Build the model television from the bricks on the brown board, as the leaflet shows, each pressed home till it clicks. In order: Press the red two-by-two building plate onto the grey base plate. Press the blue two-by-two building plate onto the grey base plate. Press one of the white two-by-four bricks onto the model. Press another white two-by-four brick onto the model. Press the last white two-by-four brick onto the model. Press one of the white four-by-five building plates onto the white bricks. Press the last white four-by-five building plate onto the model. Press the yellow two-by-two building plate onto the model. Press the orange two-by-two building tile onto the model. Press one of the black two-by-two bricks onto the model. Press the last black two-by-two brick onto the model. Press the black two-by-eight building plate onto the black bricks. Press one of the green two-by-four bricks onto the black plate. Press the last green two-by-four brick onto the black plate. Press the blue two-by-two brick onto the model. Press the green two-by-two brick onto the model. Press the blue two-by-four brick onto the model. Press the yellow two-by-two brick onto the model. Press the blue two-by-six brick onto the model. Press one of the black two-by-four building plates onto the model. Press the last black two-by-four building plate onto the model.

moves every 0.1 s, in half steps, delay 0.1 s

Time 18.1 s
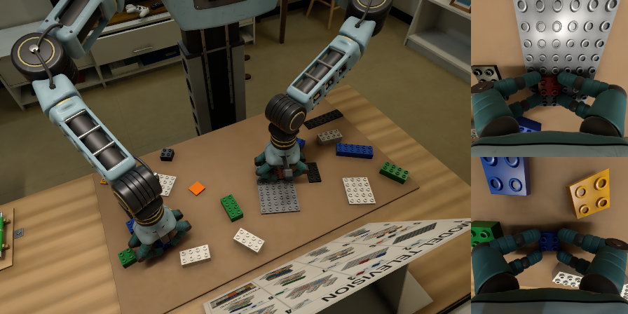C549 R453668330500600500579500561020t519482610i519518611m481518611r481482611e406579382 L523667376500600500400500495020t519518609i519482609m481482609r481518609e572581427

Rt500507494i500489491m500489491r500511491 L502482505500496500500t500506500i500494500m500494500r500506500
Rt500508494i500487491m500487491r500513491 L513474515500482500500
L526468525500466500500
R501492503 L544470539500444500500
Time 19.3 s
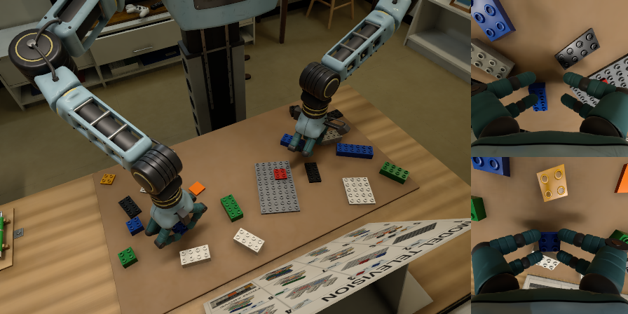C549 R465659335500600500568500574020t519482609i519518609m481518609r481482609e409577380 L545659394500600500450500414033t519525609i519475609m481475609r481525609e596577444

R636496563500446500500 L573498567500400500500
R636496563500446500500e595510482 L563502560502412501500
R636498563501446498500e602508485 L551504548502428501500
R636498563501446498500 L535510535503450499500
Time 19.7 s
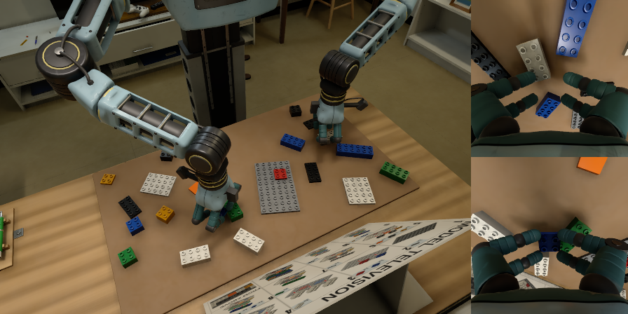C549 R490658346499600500539500592020t519482609i519518609m481518609r481482609e426579376 L558659405500600499509499400033t519525609i519475609m481475609r481525609e606577461

R634500563501446498500 L521514522501468498500
R629502560498448499500 L510512511
R619506556498452499500 L504506506
R597516547498460499500
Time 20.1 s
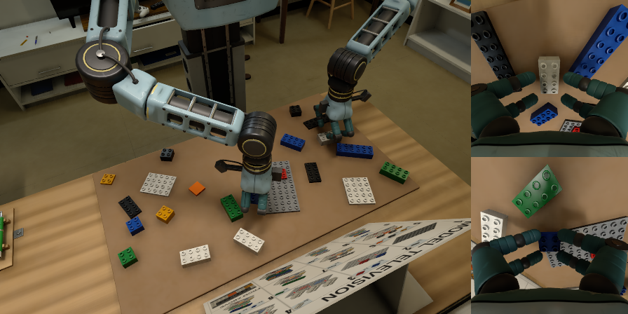C549 R512659355499600500510500599020t519482609i519518609m481518609r481482609e444581376 L562661409500600500527500404033t519525609i519475609m481475609r481525609e607577464

R574526536501470498500
R542528523
R520524513499492497500
R504516506
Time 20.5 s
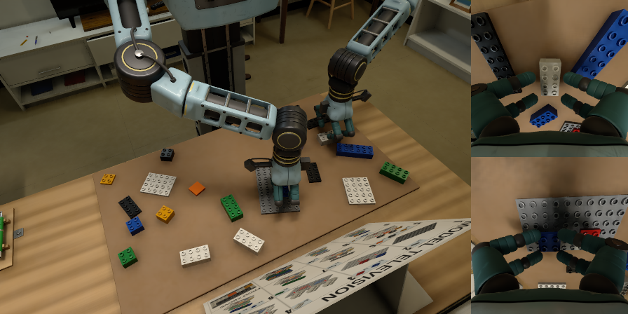C549 R524662360499600501495499600020t519482609i519518609m481518609r481482609e453583378 L562661409500600500527500404033t519525609i519475609m481475609r481525609e607577464

hold
hold
hold
hold
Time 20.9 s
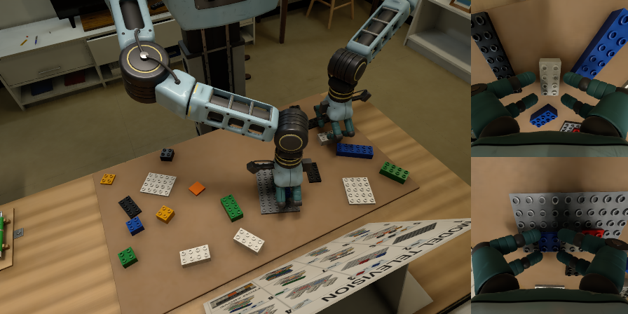C549 R525664360500600500494500600020t519482609i519518609m481518609r481482609e454584379 L562661409500600500527500404033t519525609i519475609m481475609r481525609e607577464

hold
hold
R496498498 L496498500
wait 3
L497500501
hold
hold
R499500502 L497502501
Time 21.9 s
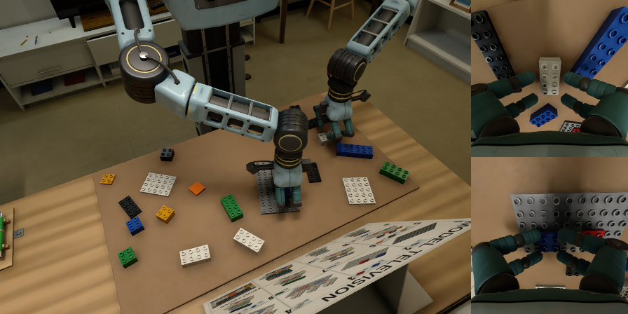C549 R525664360500600500494500600020t519482609i519518609m481518609r481482609e454584379 L562661409500600500527500404033t519525609i519475609m481475609r481525609e607577463

R498502504502500501500 L497506501
R500504504 L499508502
R498504504 L500510500
R499504502 L500512500
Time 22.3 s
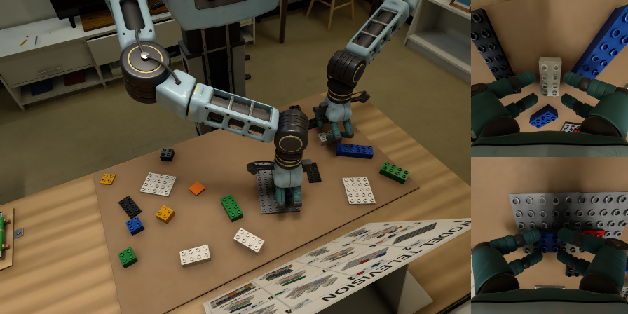C549 R525665360500600501494499600020t519482609i519518609m481518609r481482609e454585379 L562662409500600500527500404033t519525609i519475609m481475609r481525609e607578463

R497504501 L500514500
R497506501 L497512501
R497506501 L497512501
R499508502
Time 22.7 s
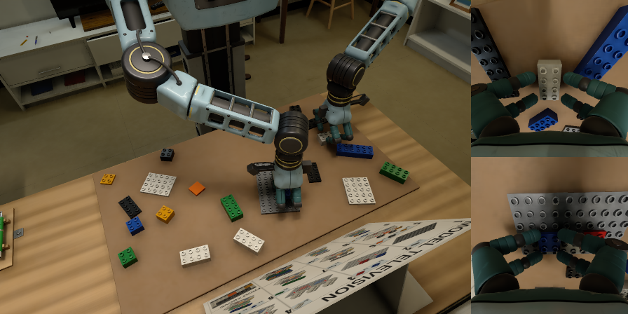C549 R525665360500600501494499600020t519482609i519518609m481518609r481482609e455585379 L562664409500600500527500404033t519525609i519475609m481475609r481525609e607579463

R499510502 L499506502
R499514502
R497518501
R497520501
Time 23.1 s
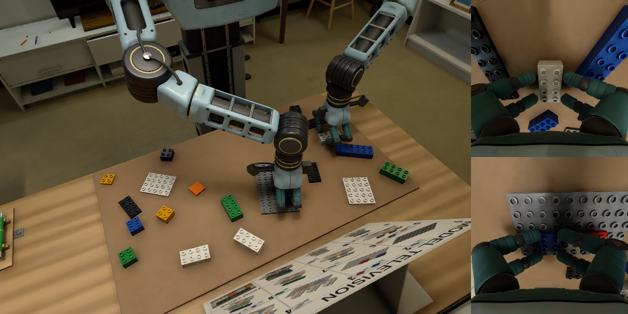C549 R525666360500600501494499600020t519482609i519518609m481518609r481482609e455585380 L562665409500600500527500404033t519525609i519475609m481475609r481525609e606579463

R497520501
R497524501
R497528501
R497532501 L499500497
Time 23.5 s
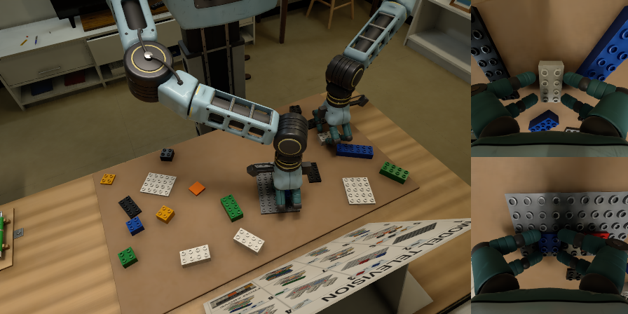C549 R525667360500600500494500600019t519482608i519518608m481518608r481482608e455586380 L562665409500600500527500404033t519525609i519475609m481475609r481525609e606579463

R498502499t500506497i500490495m500490495r500510495
Rt500503499i500494498m500494498r500507498 L501502498
Rt500501500i500496499m500496499r500505499 L501500498
hold
